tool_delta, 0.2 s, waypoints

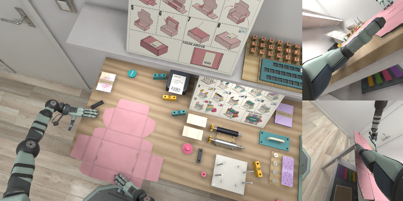R -137 1221 -29, -15 98 10, -78 -18 59, 25, tips 46 87 63, 22 118 84, 4 130 84, -14 119 85. L -397 1229 349, 37 91 -17, -93 37 -3, 81, tips 103 -4 28, 22 -120 81, 4 -129 85, -14 -122 82. Base. Camera 1980, -1 94 35, 100 1 0

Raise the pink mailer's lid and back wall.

R500498512500500500499t500501500i500502497m500499501r499503496 L499500499500499500500t500500500i500500500m500501501r500501500 B500500500
